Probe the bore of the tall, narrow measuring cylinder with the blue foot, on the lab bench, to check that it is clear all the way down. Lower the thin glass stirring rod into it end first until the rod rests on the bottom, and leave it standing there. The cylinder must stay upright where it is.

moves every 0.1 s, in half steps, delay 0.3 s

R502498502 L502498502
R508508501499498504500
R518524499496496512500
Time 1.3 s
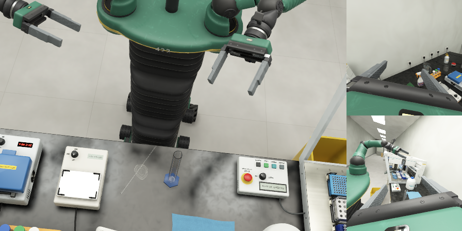C561 R446737445591514462470458414110e425698531 L558722395455524414422537551110e642721510

R531544495493494521500
R542562492492492529500
R548572489491492533500
R548576489491492533500
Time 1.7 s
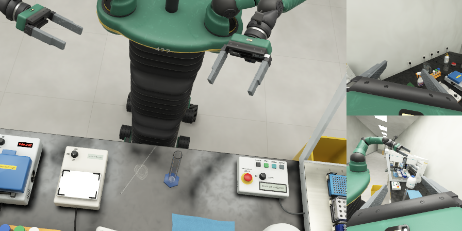C561 R448741445591518463474455415110e426698530 L558722395455524414422537551110e642721510

R548576489491492535500
R548576489491492535500
R548576489490490537500 L501496504
R546576489492490537500
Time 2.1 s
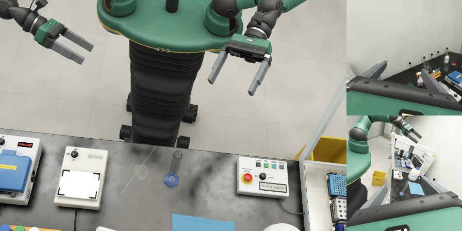C561 R458757442587536467491445417110e428696527 L558722395455524414422537551110e642721510

R544576488491492535500e517490480
R544576488491492535500e515492480
R544574488491492535500
R544574488490492537500
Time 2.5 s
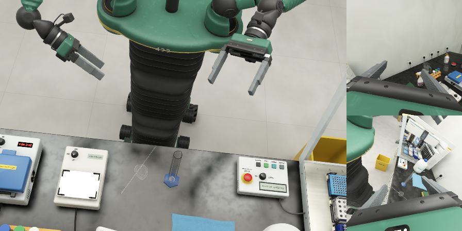C561 R469775439578555470513440421110e432693522 L558722395455524414422537551110e642721510

R545574486490492537500
R543574486491492535500
R543574486489492535500
R543572486489492535500
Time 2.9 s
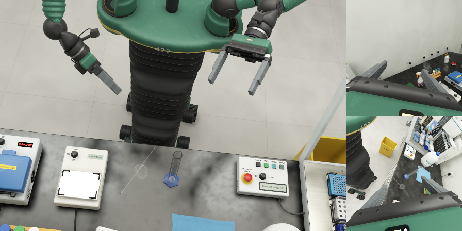C561 R478792436564571471533440427110e435692516 L558722395455524414422537551110e642721510

R543572486491492535500
R543572486490492537500
R543572486488492537500
R543570486489492535500
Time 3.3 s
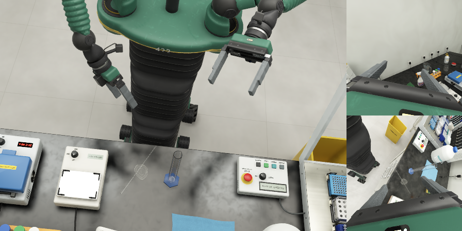C561 R488808432547583469553446435110e438693504 L558722395455524414422537551110e642721510

R543568486491494535500
R541566486491494533500
R532554489492494529500
R521540493492496523500
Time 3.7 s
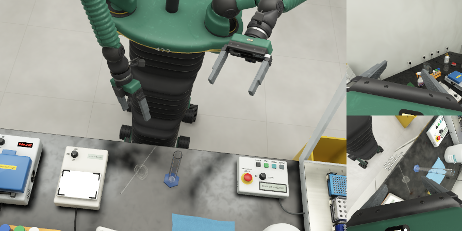C561 R497825429528590465570456443110e452695486 L558722395455524414422537551110e642721510

R510522498496498516500
R502508502 L493496505
hold
hold
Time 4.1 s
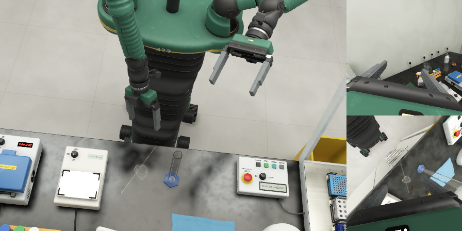C561 R504836426512591461579467449110e475700474 L559722395455524414422537551110e642721510

hold
hold
hold
R499496504
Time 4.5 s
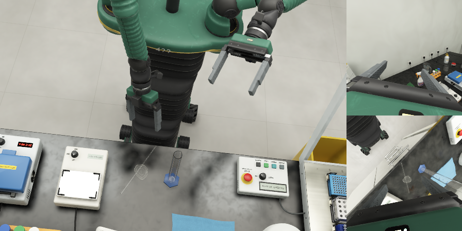C561 R504836426511591461580469449110e478701473 L558722395455524414422537551110e642721510

hold
hold
hold
Re486504496
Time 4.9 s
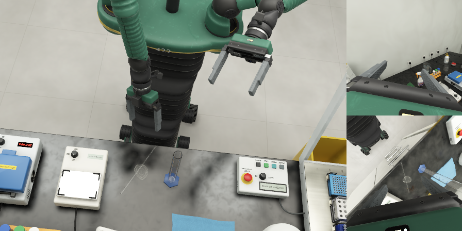C561 R504836426511591461580469449110e478701473 L558722395455524414422537551110e642721510

Re467508491
Re455512489
Re449514488
Re443520487
Re437524486
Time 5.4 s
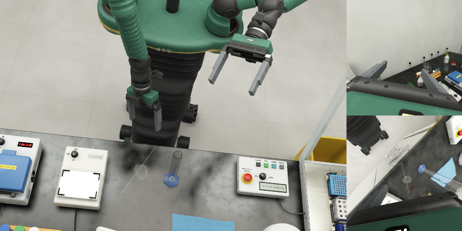C561 R504836426511592461580469448110e475701473 L559722395455524414422537551110e642721510

R502502502502500500460e450528484
R510516500508500501460
R521536497516498504460
R533552493523496508460
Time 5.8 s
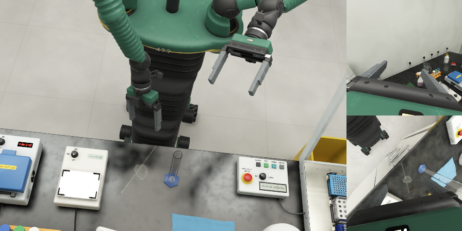C561 R504836426510592461580469448110e464705470 L558722395455524414422537551110e642721510

R542564490527496508461e559554454
R544572490527496508500e524584445
R533578497529496508500e502604444
R522578501525496506500
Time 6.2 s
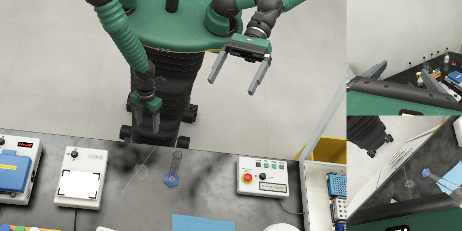C561 R508844425508596472581478446059e470711464 L558722396455524414422537551110e642721510

R514572504519496505500
R507556505514498504500
R503534505508498501500
R502514502
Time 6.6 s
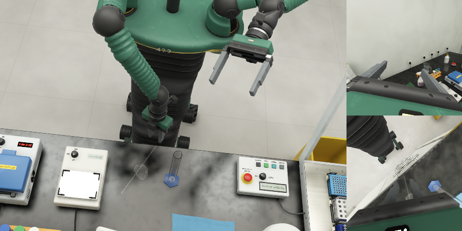C561 R516861423502600492584494446034e473731453 L559722395455524414422537551110e642721510

R500500502500500500500
hold
hold
R498498502
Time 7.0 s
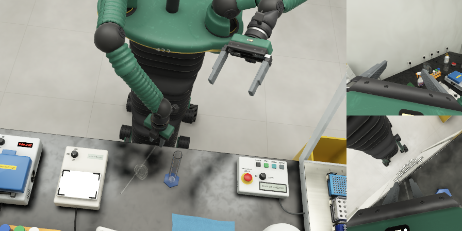C561 R518870424500600500585500447034e473742450 L558722395455524414422537551110e642721510

hold
R498498500
hold
R498496502
hold
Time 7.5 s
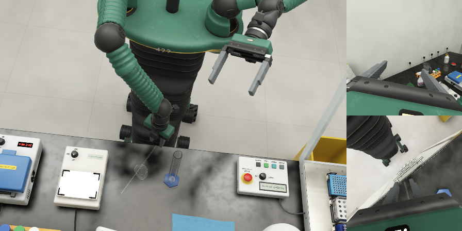C561 R518870424500600500585500447034e474742450 L558722395455524414422537551110e642721510

hold
R499518504500500500490
R499536504
R497536504
R497526504
R500514502
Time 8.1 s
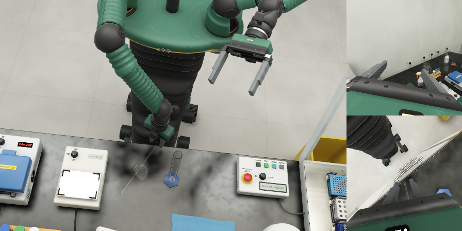C561 R518871424500600500585500447034e474743450 L558722395455524414422537551110e642721510

hold
hold
R500498502500500500476
hold
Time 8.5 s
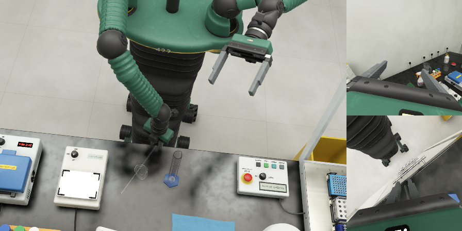C561 R518878424500600500585500447024e475748449 L558722395455524414422537551110e642721510

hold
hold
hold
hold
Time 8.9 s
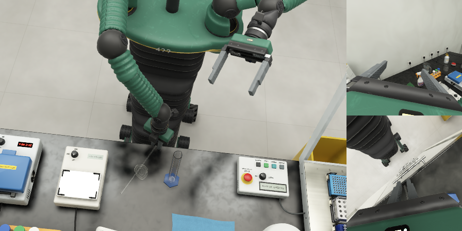C561 R518878424500600500585500447011e475749449 L558722395455524414422537551110e642721510

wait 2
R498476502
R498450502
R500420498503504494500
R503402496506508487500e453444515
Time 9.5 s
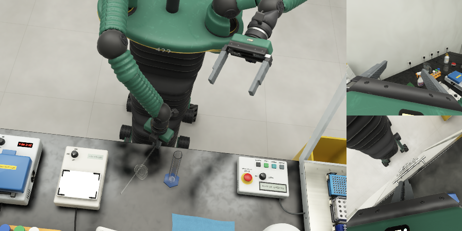C561 R518878424500600500585500447006e475748449 L558722395455524414422537551110e642721510

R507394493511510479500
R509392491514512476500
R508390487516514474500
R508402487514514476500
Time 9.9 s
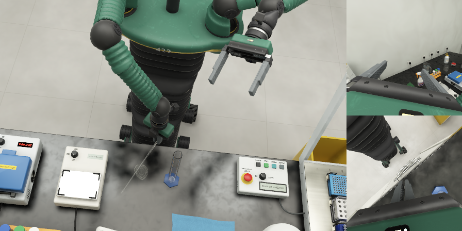C561 R518863423504600501583497444007e469738451 L559722395455524414422537551110e642721510

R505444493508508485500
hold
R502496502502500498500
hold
